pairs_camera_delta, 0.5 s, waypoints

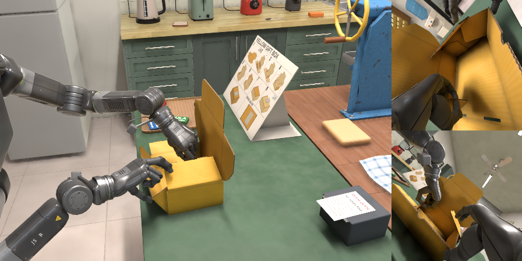R -100 139 972, 67 43 61, 52 -85 4, 77, tips 15 1 125, 23 93 125, 6 93 125, -10 40 66, -21 39 60. L -27 96 1166, 25 74 63, -69 -32 65, 0, tips 17 -38 105, 19 -53 106, 7 -46 62, -10 -43 56, -22 -42 51. Base. Camera 688, -3 -87 -49

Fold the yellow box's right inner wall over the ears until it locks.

R: position x=+14 y=-3 z=+3 rotation rx=-2.1 ry=-0.6 rz=+2.3 grip=-1 thumb thumb_x=+0 thumb_y=+1 thumb_z=-1 index index_x=+0 index_y=+0 index_z=+0 ring ring_x=+0 ring_y=+0 ring_z=+0 little little_x=+0 little_y=+0 little_z=+0 | L: position x=-3 y=+15 z=+10 rotation rx=+0.1 ry=-0.6 rz=+1.2 grip=+1 thumb thumb_x=+5 thumb_y=-24 thumb_z=-16 index index_x=+5 index_y=+20 index_z=-14 middle middle_x=+0 middle_y=+1 middle_z=+1 ring ring_x=+0 ring_y=+0 ring_z=+0 little little_x=+1 little_y=+0 little_z=+0 | base forward=+0 left=+0 turn_left=+0.0
